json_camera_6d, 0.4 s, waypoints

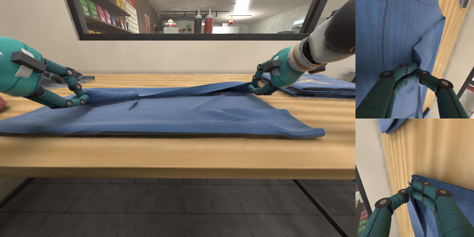R 256 -111 396, 0 9 100, 0 100 -9, 0, tips 0 -9 145, 12 4 145, -12 4 145. L -248 -57 299, 11 21 97, -6 -97 22, 0, tips 0 5 144, 12 -4 146, -12 -4 146. Base. Head 0 30. Camera 948, 0 -87 -50
{"right": {"position": [0.256, -0.111, 0.396], "rotation": [1.000, 0.000, 0.003, 0.000, 0.996, -0.093], "gripper": 0.000, "thumb": [0.000, -0.009, 0.145], "index": [0.012, 0.004, 0.145], "middle": [-0.012, 0.004, 0.145]}, "left": {"position": [-0.248, -0.057, 0.299], "rotation": [-0.992, 0.079, 0.095, -0.056, -0.974, 0.220], "gripper": 0.000, "thumb": [0.000, 0.005, 0.144], "index": [0.012, -0.004, 0.146], "middle": [-0.012, -0.004, 0.146]}, "base": [0.000, 0.000, 0.000], "head": [-0.002, 0.522]}

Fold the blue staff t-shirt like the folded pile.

{"right": {"position": [0.257, -0.105, 0.387], "rotation": [1.000, 0.003, 0.011, -0.002, 0.995, -0.099], "gripper": 0.000, "thumb": [0.000, 0.024, 0.123], "index": [0.012, -0.020, 0.131], "middle": [-0.012, -0.020, 0.132]}, "left": {"position": [-0.246, -0.057, 0.296], "rotation": [-0.992, 0.078, 0.099, -0.055, -0.975, 0.214], "gripper": 0.001, "thumb": [0.000, -0.025, 0.123], "index": [0.012, 0.021, 0.131], "middle": [-0.012, 0.021, 0.131]}, "base": [0.000, 0.000, 0.000], "head": [-0.003, 0.522]}
